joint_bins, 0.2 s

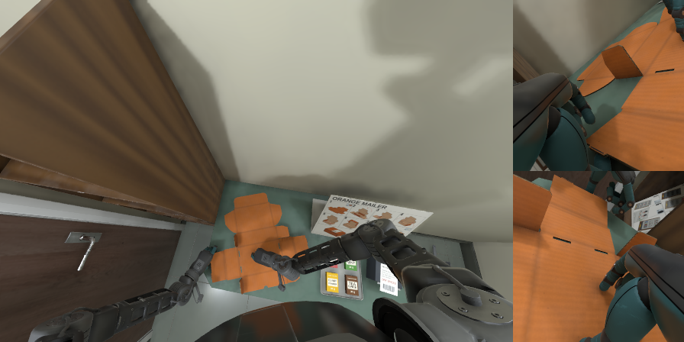R joints 19 29 -111 88 -35 -35 75, 119 -17 837, 1 -1 -100, 50 87 0, 42, tips 14 11 124, 15 91 126, 6 43 73, -10 41 64. L joints 13 48 -106 76 -98 -44 147, 185 224 830, 23 -20 -95, -73 61 -31, 24, tips 16 -20 107, 16 -74 108, 6 -44 75, -10 -40 66. Torso joints 671. Base. Head -12 69. Camera 215 -11 1809, 35 -8 -93, -21 -98 0

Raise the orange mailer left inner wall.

128 128 128 128 128 128 128 134 128 128 128 128 128 128 128 128 128 128 128 128 127 129 128 132 123 119 129 63 128 128 128 128 128 128 128 128 128 128 128 128 128 128 128 128 128 128
